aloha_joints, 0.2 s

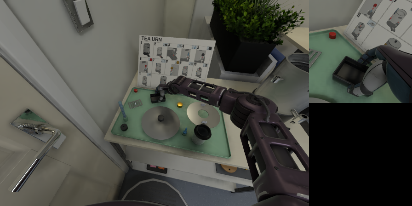R joints 79 16 -98 71 72 -35 49, 593 84 27, -13 33 -93, 93 38 0, 52, tips 13 6 104, 20 71 105, 5 71 105, -8 34 55, -18 33 50. Torso joints 566. Base. Head 11 50. Camera 127 14 523, 63 13 -76, 19 -98 0
[1.380, 0.272, -1.717, 1.242, 1.257, -0.609, 0.856, 0.65, 0.013, 0.006, 0.104, 0.020, 0.071, 0.105, 0.005, 0.071, 0.105, -0.008, 0.034, 0.055, -0.018, 0.033, 0.050, 0.566, 0.000, 0.000, 0.000, 0.195, 0.868]

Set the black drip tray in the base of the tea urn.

[1.386, 0.276, -1.715, 1.251, 1.257, -0.615, 0.861, 0.45, 0.014, 0.031, 0.101, 0.019, 0.061, 0.104, 0.005, 0.061, 0.103, -0.008, 0.033, 0.052, -0.017, 0.033, 0.048, 0.566, 0.000, 0.000, 0.000, 0.195, 0.868]
